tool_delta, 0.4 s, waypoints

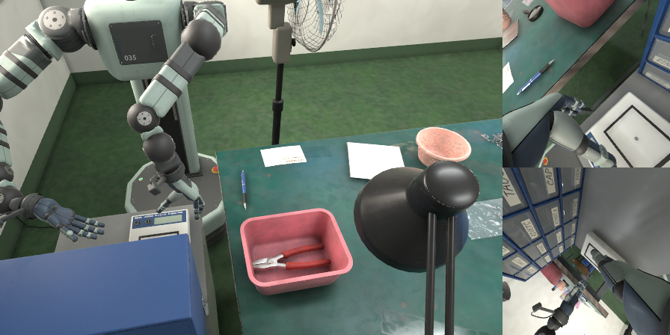R -426 643 491, 85 -50 -14, 49 87 -9, 24, tips 46 87 62, 23 120 81, 4 128 86, -15 121 82. L -189 686 527, -40 90 -19, -89 -43 -16, 81, tips 13 11 103, 17 -89 104, 3 -89 105, -10 -90 102. Camera 829, 0 70 71, 100 0 0

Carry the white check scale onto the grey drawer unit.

R500491502500500500499t501500500i500500500m500500500r499500500 L500503492500499500500t500500500i500500500m500500500r500500500
